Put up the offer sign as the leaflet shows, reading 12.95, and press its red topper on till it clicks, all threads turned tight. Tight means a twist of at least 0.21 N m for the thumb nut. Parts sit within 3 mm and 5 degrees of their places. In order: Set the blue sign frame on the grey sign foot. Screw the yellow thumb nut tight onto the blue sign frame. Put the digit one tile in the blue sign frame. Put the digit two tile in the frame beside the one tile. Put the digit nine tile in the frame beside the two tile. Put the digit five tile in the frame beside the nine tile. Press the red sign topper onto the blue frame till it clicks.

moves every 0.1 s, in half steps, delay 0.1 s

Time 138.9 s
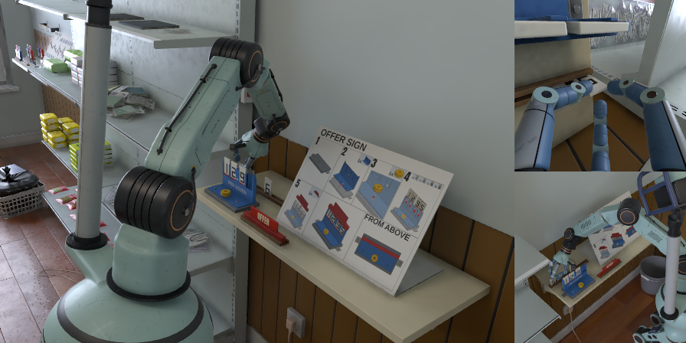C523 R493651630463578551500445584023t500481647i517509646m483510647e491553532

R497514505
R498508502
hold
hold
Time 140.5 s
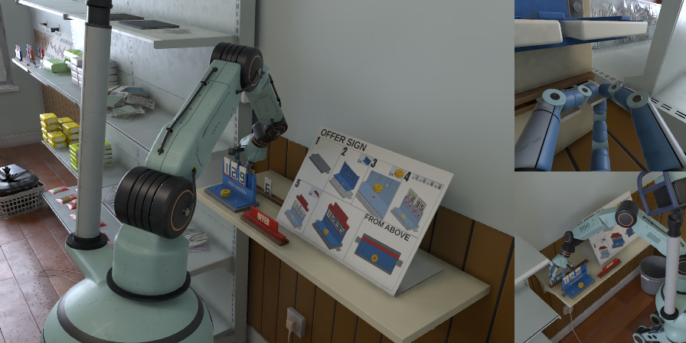C523 R492654631463578551500445584002t500491646i506501646m490505647e491554533

Rt500525483i470485472
Rt500524484i471485473m534480470
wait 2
R500474500
R500444500498502500500
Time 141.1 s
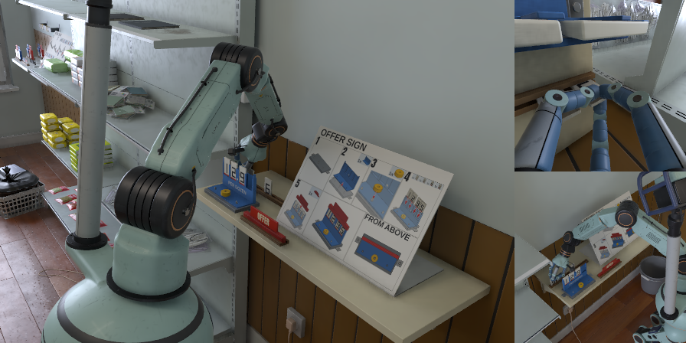C523 R492652632463578551500445584000t500492645i505501645m491505647e491553533

R500426498
R501422496
R504436487
R505452471
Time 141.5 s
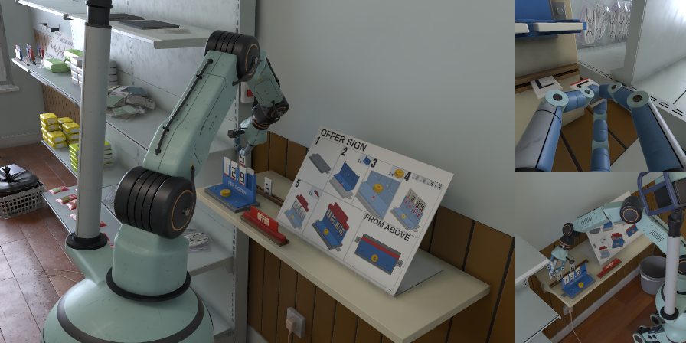C523 R492637630463578551501446584000t500492645i505501645m491505647e488545527

R510462441
R514464413
R515468398
R516472394498502500500
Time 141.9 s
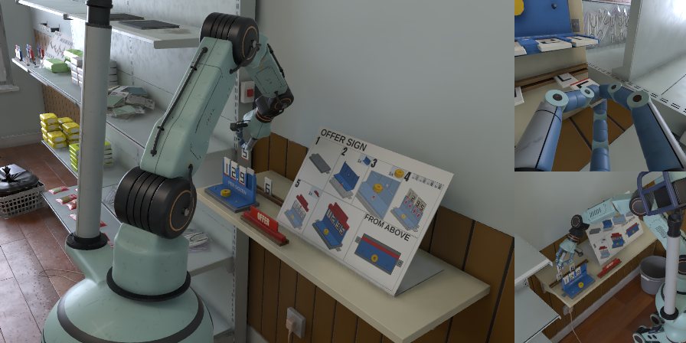C523 R495629614464578551502445584000t500492645i505501645m491505647e487534514

R516476392
R515480396
R514488413
R511496435
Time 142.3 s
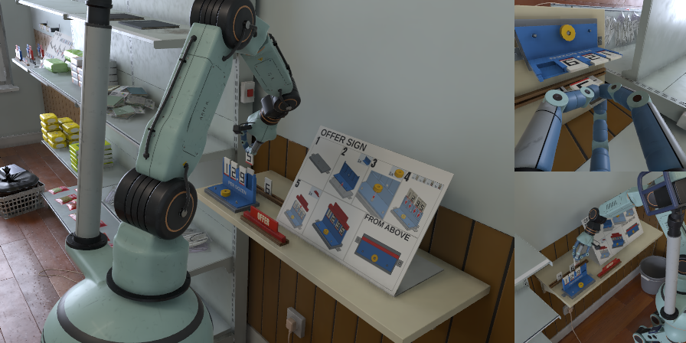C523 R499624592464578552503445584000t500492645i505501645m491505647e484524499

R506510464
R502518486
R501514496
R502506500498500500500
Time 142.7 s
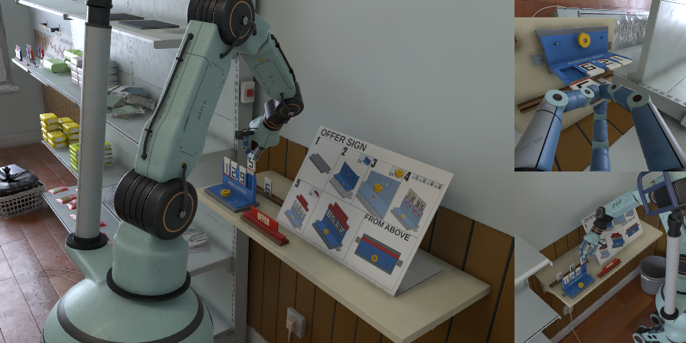C523 R500626587464578551502446584000t500492645i506501645m491505647e484524497

R500500500
hold
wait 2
R500502502
R497504507502502502500
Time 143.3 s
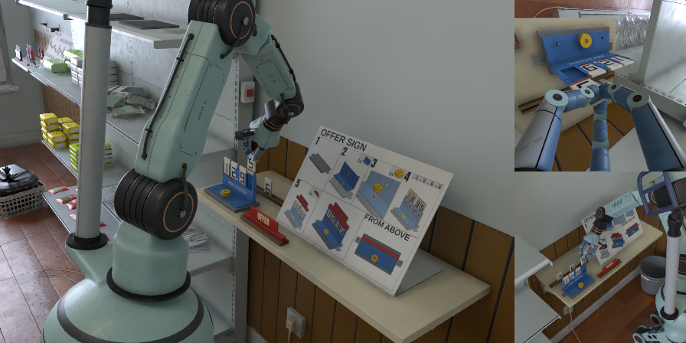C523 R500627587464578551502447584000t500492645i506501645m491505647e485524498

R497506507504502501500
R499506504
R498508502
R498508500
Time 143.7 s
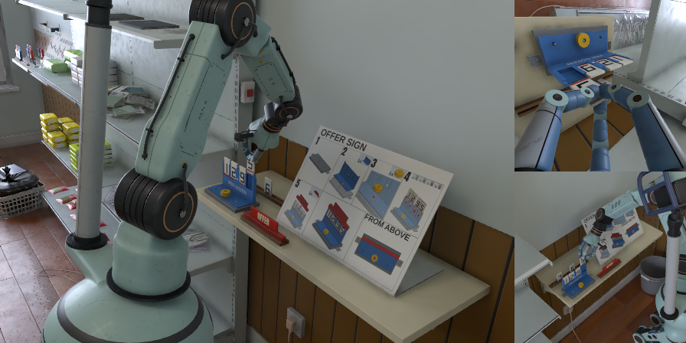C523 R499628588464577552503445583000t500492645i506501645m491505647e485525499

R500510500
R500510500
R500508500
hold
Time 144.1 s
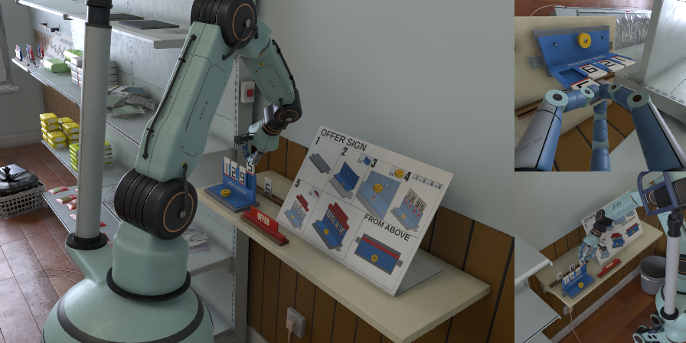C523 R499630588464577552503445583000t500492645i506501645m491505647e486525500

hold
hold
R500502500500502502500
R502504500
R502506500
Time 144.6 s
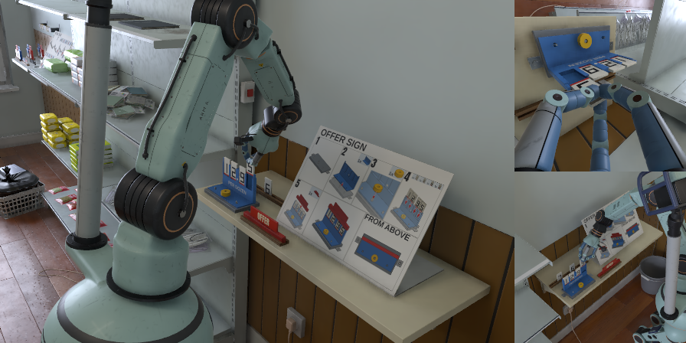C523 R499630588464577553505445583000t500492645i506501645m491505647e486525500

R500506500
R500506500
R500506500
R500506500
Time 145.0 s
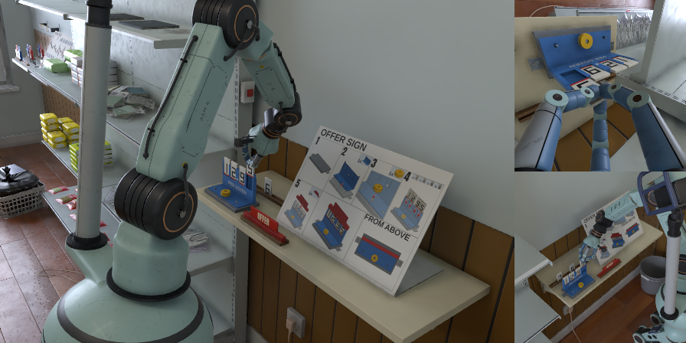C523 R499632588464577553505445583000t500492645i506501645m491505647e487526500

R500506500
R500506500
hold
hold
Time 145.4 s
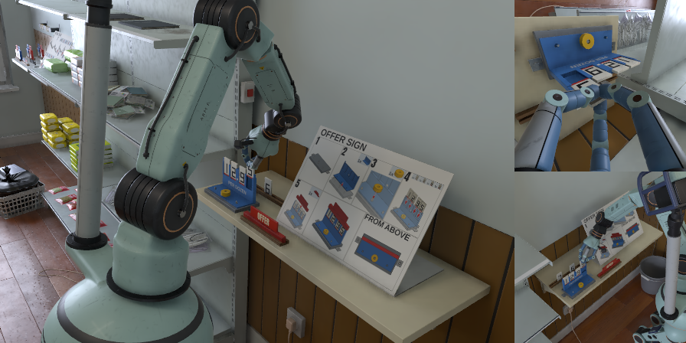C523 R499633588464577553505445583000t500492645i506501645m491505647e487526501

R500502500
R500516500
R500532500
R500536500
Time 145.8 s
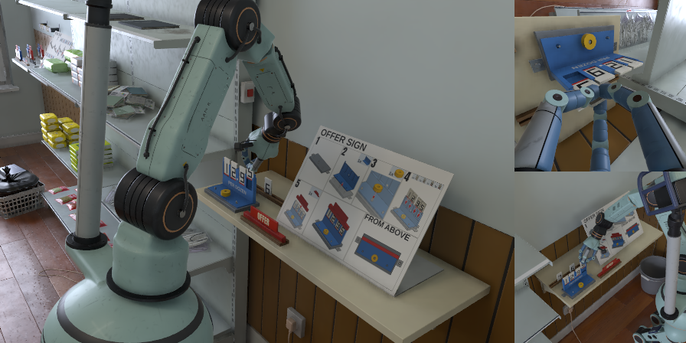C523 R499637588464577553505445583000t500492645i506501645m491505647e488528503

R500532500
R500524500
R500516500t500518489i477488481m527484480
Rt500506497i491496495m510494495
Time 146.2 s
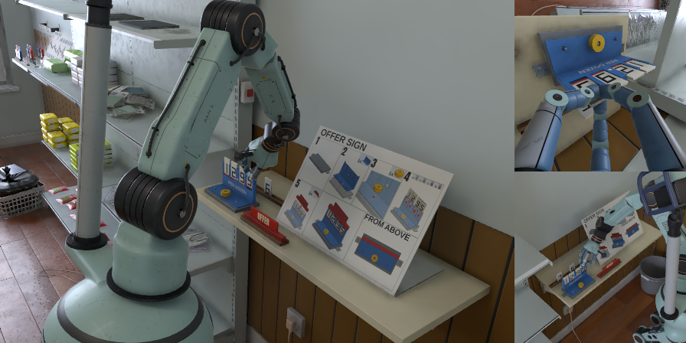C523 R499642588464577553505445583000t500492645i506501645m491505647e490530505

Rt500499500i501500500m499500500
Rt500497500i502501500m497501500
Rt500495500i504502500m496502500
Rt500490500i509506500m493504499
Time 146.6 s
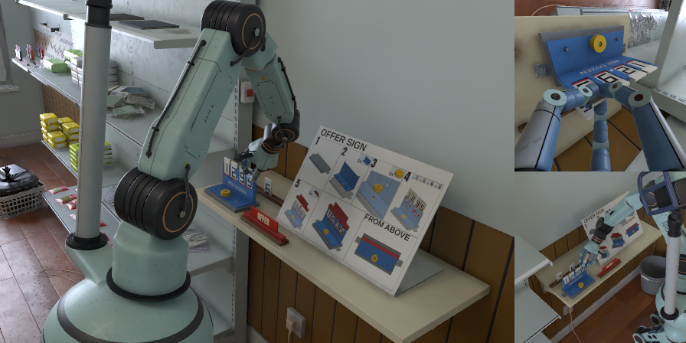C523 R499642588464577553505445583006t500489645i508502646m488507647e490530505

Rt500488501i510508501m492504499
Rt500493501i507507501m495502500
R500500500t500499501i503504501m499500500
hold
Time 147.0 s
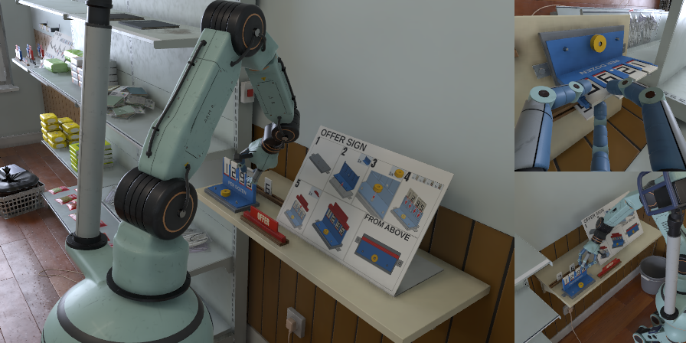C523 R499642588464577553505445583024t500480646i517510647m482510647e490530505

hold
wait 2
R503480495
R505460491
R506460485
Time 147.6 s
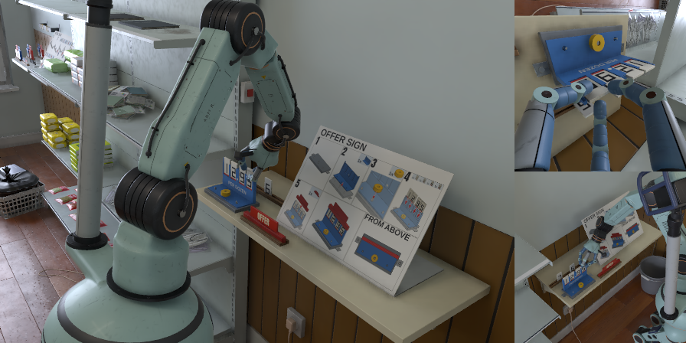C523 R500638587464577553505445583023t500481647i517510647m483510646e489528503

R508474478
R515492457502498502500
R521510432
R524520413
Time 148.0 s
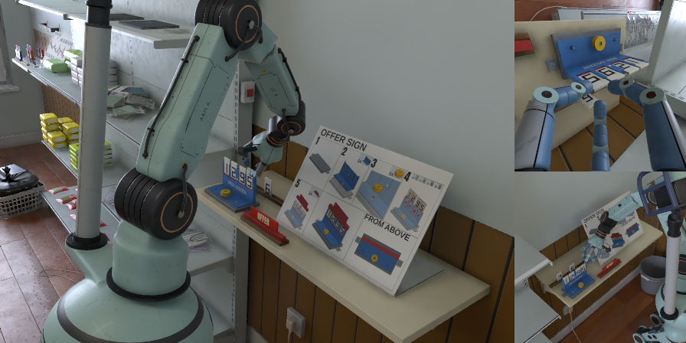C523 R503636578463576554505444583023t500481647i517510647m483510646e488525497

R524526405500498500500
R524532403500496502500
R524534405500496502500
R525536409500496500500
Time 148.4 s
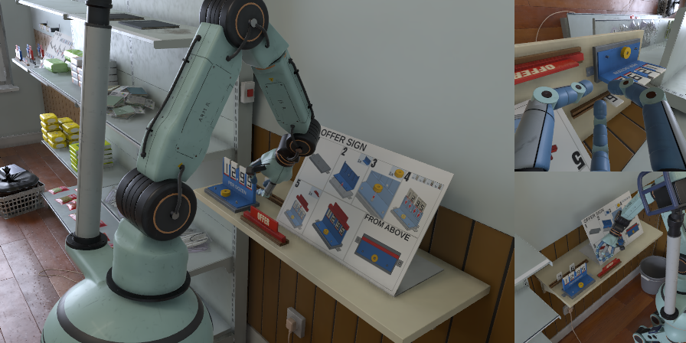C523 R509642557461575554504443582023t500481647i517510647m483510646e492525491

R522536415500496500500
R516534438
R510530462
R503518483
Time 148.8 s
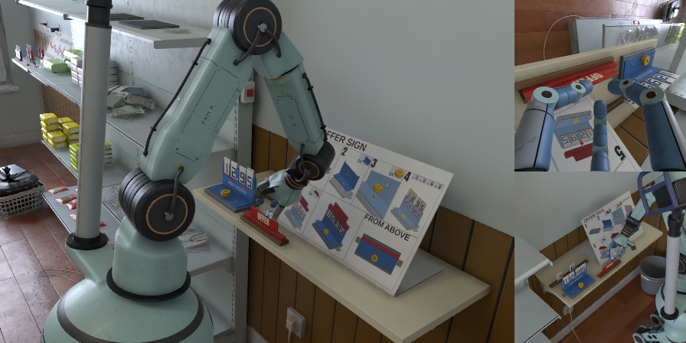C523 R512649544460574554503442581023t500481647i517510647m483510646e498527489

R501506496
hold
R500500500500500500500
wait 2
R497506505
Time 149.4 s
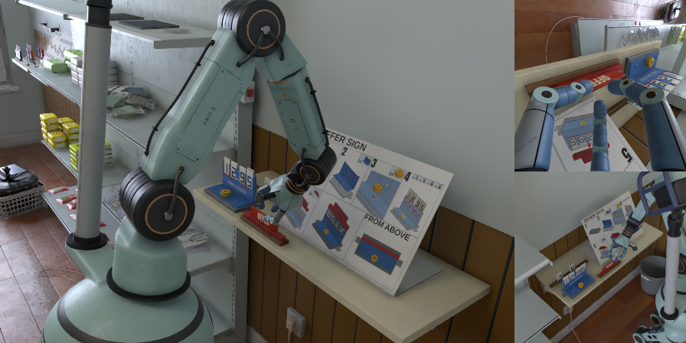C523 R513650543460574554502442582023t500481647i517510647m483510646e499527489

R495514509
R492520514
R491522518
R491522518
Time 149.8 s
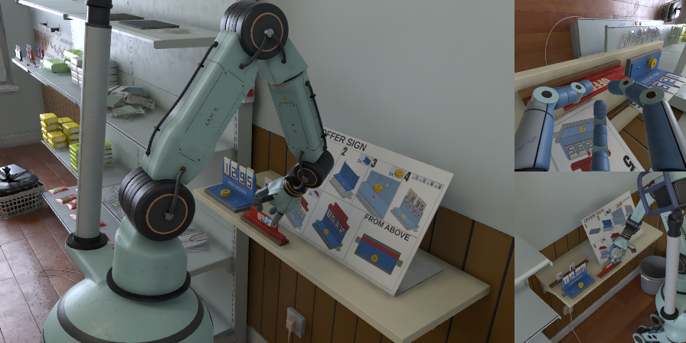C523 R511653545460574554502442582023t500481647i517510647m483510646e500528491

R492522515
R494520511
R495514507
hold
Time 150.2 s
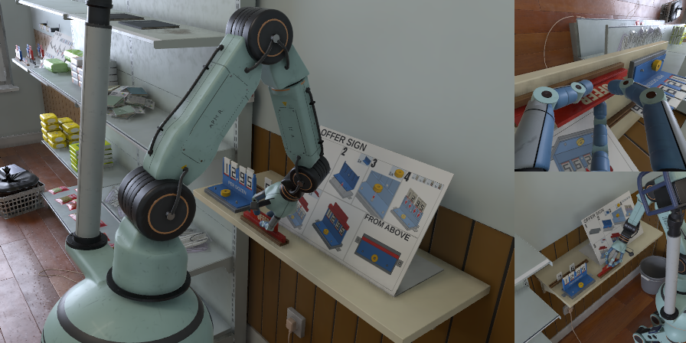C523 R510657548460574554502442582023t500481647i517510647m483510646e503532495

R500502500500498500500
hold
R500500500t500505500i495497500m504498500
hold
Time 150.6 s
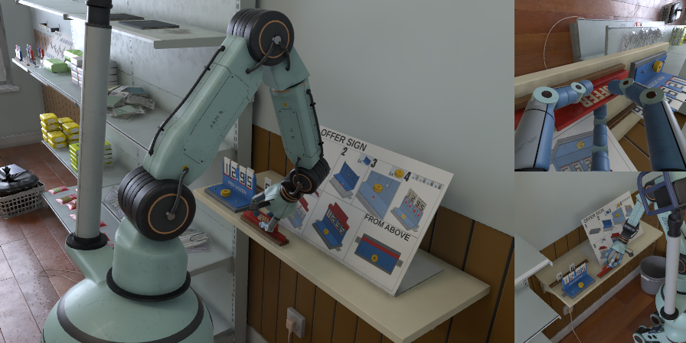C523 R510658548460574553502442582022t500481647i516510647m484509646e503532495

Rt500505500m504498500
Rt500505500i495497500m504498500
Rt500505500i495497500m504498500
Rt500505500i495497500m504498500
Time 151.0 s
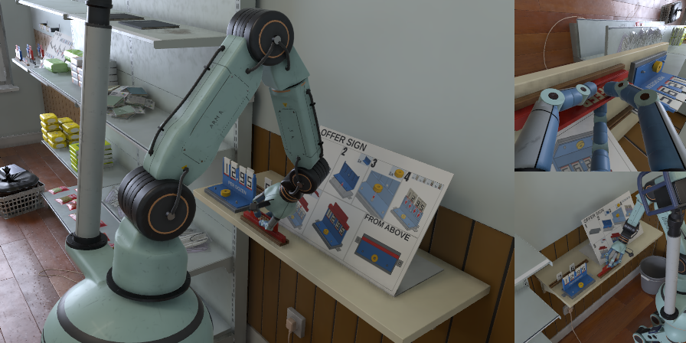C523 R509658548460574553502442582009t500488647i510506647m488507647e503532495

Rt500505500i495497500m501500500
Rt500506499i499499499
Ri497499499m502498499
Rt500510494i486492491m515491492
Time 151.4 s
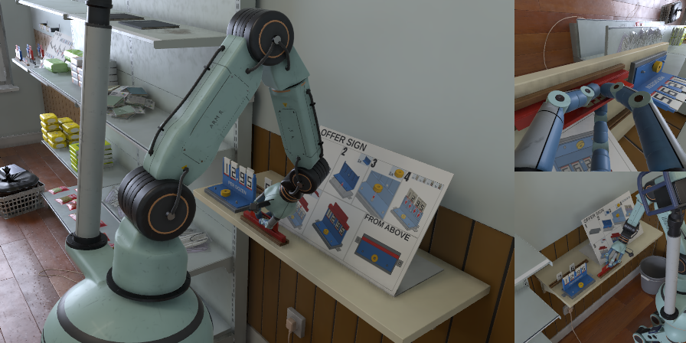C523 R509658548460575553502442582005t500492647i508504647m488508648e503532495

Rt500519487i474485480m527484481
Rt500525481i468481470m534480471
hold
Rt500524483i470483472m532481472
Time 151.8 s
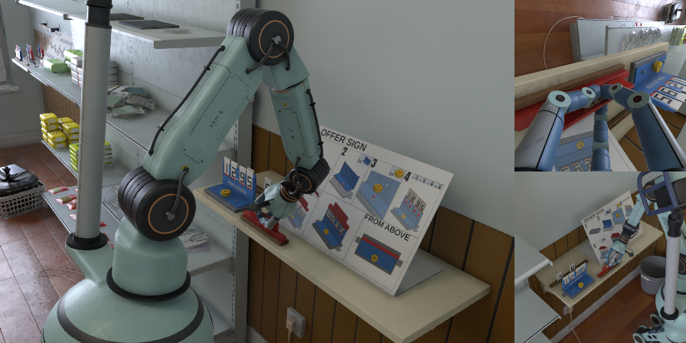C523 R509658548460574553502442582000t500494645i505503646m490507646e503532495

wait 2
R500478500
R499456504500502498500
R493448517
R486450537
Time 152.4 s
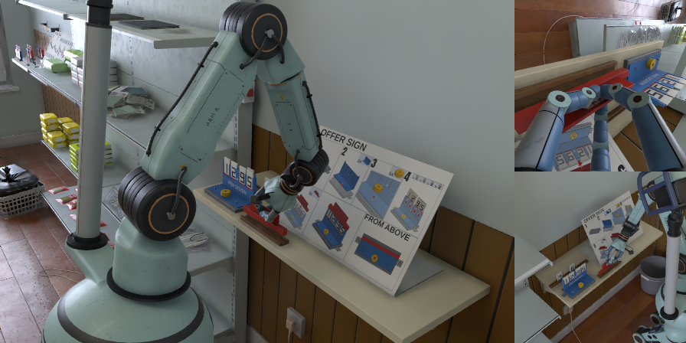C523 R509650550461575554502443582000t500494645i505503646m490507646e497527492

R478450565
R472448584
R467446593
R465450595502502502500
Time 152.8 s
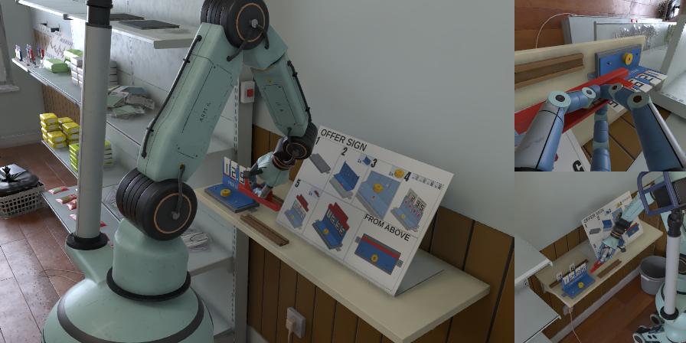C523 R503639566461575553502443582000t500494645i505503646m490507646e489524494

R467452595
R467454595502502500500
R466456597
R467462593
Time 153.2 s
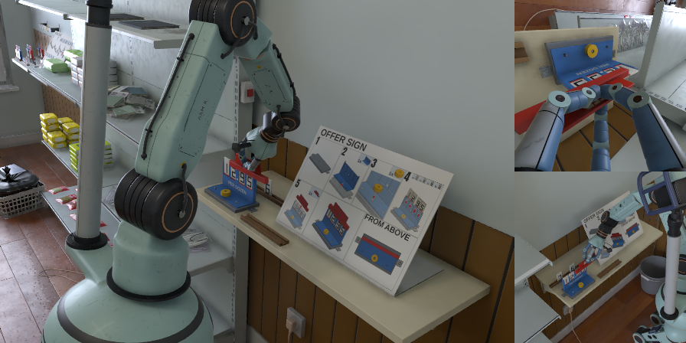C523 R495629587462575554503443582000t500494645i505503646m490507646e484524498

R473472578
R481488556500502502500
R489506532
R496518513
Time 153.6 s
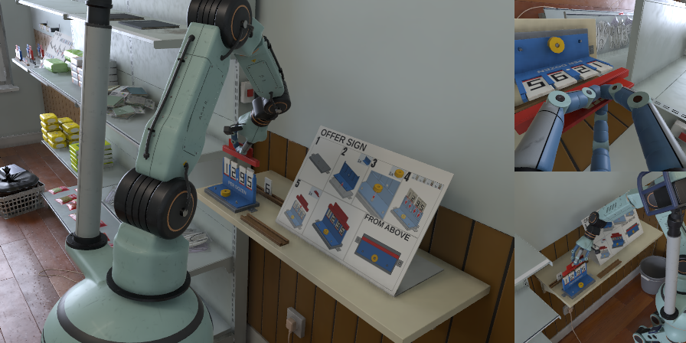C523 R490626600462575553504443582000t500494645i505503646m490507646e484526504

R500516502502500500500
hold
hold
R500500500
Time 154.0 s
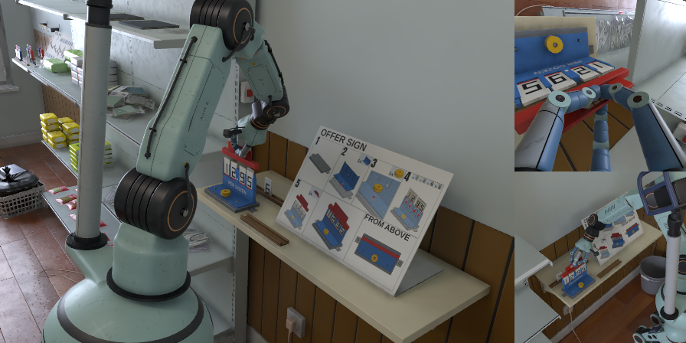C523 R490628600462575554504443582000t500494645i505503646m490507646e484527505

hold
R498502500502502500500
R496506499
R496508499502502500500
R498508498
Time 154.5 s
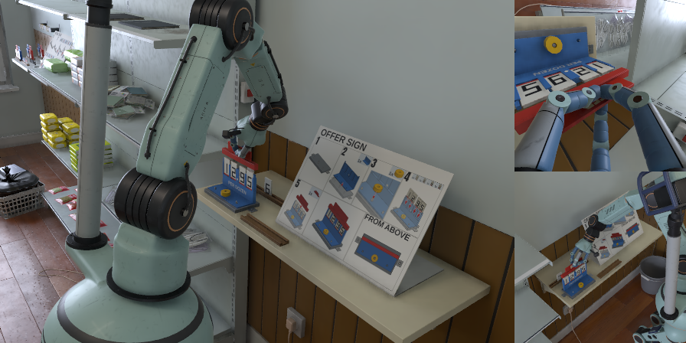C523 R490629600463574555504442581000t500494645i505503646m490507646e484527505

R500508500
R502508500
hold
hold
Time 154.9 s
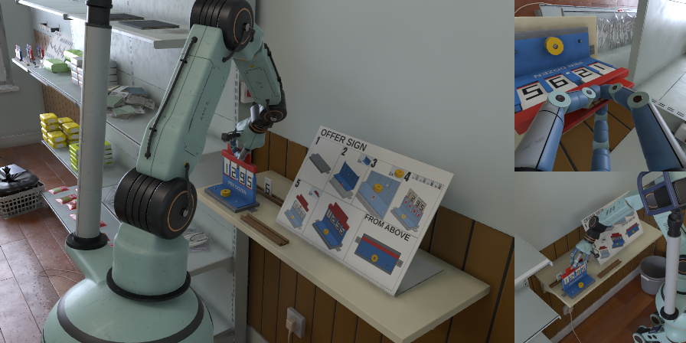C523 R490631600463574556505442581000t500494645i505503646m490507646e484527505

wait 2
R500502500500498502500
R500506500
R500508500
R500506500
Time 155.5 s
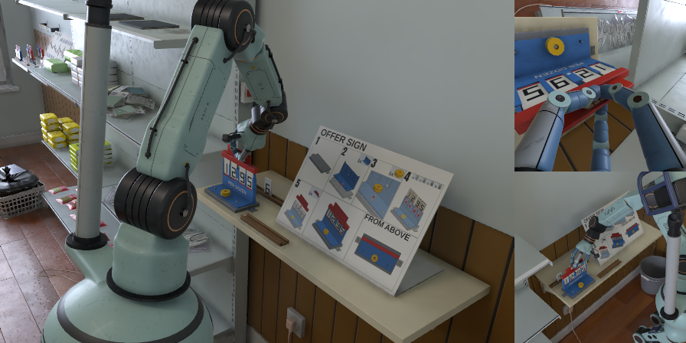C523 R490632600462574555504442581000t500494645i505503646m490507646e485528506

R500506500
R500508500
R500508500
R500506500
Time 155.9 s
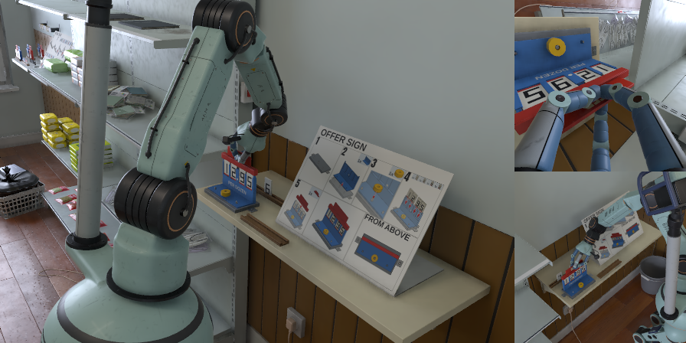C523 R490633600462574555505441581000t500494645i505503646m490507646e485529507

hold
hold
hold
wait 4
R500504500
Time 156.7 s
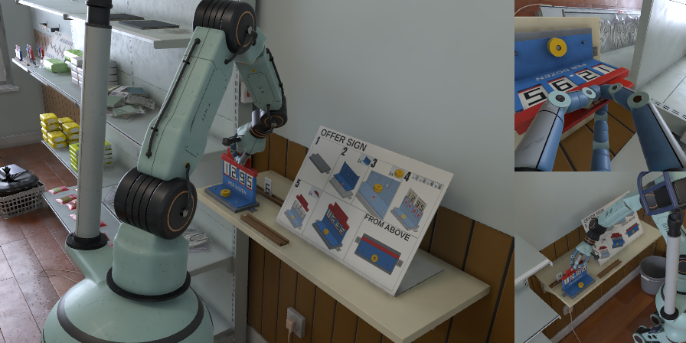C523 R490634600462574555504441581000t500494645i505503646m490507646e486529507

R500508498
R500510498
R500512500
R500514500
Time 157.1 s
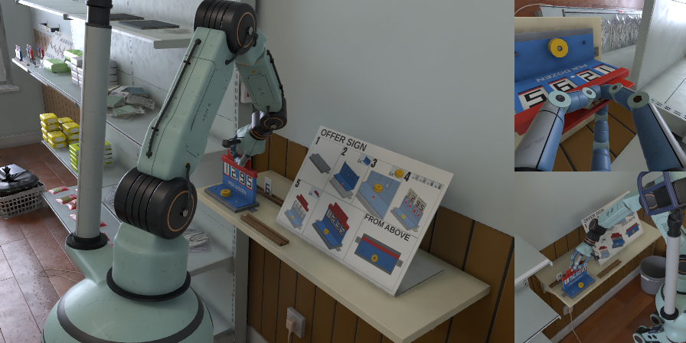C523 R490635600462574556505441581000t500495645i505503646m491508646e486529508

R500516500
R500520500m531479473
R500522500t500522484
R498526500
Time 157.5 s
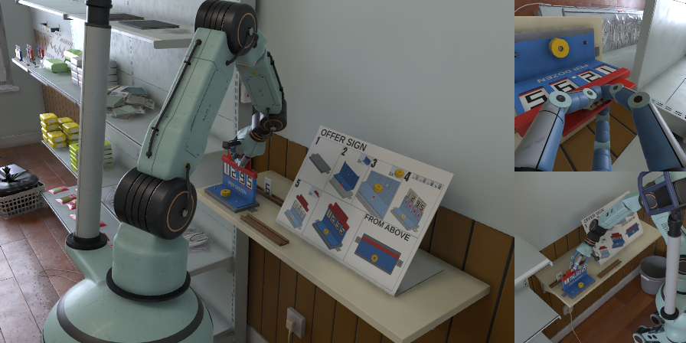C523 R490636600462573556505441580000t500496644i505504646m492510646e486530508

R500500502498500500500
hold
hold
R500502500m531480473
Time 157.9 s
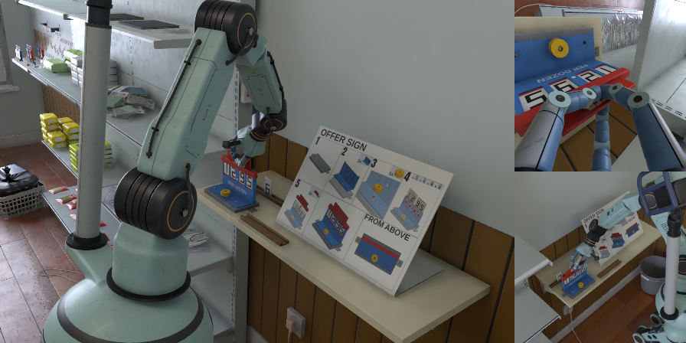C523 R490636600462573556505441581000t500495645i505503646m491509646e486530508

hold
hold
R498498500
R498496500
hold
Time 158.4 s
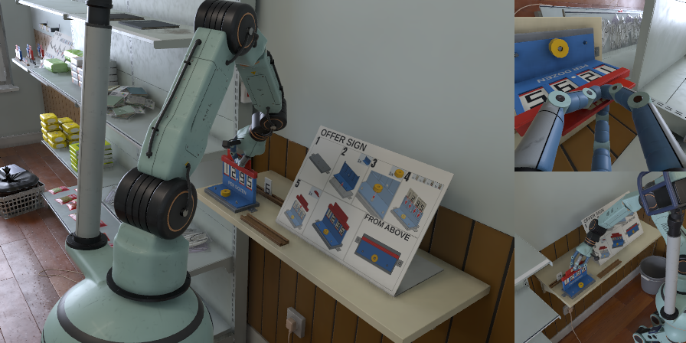C523 R490636600462574556505441581000t500495645i505503646m491508646e486530508

R500496498500500500500
hold
hold
R500500500
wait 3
Rt500514491i480489485m521487486
R498498498t500503499i496498498m504497498
Rt500498500i502501500m499501500
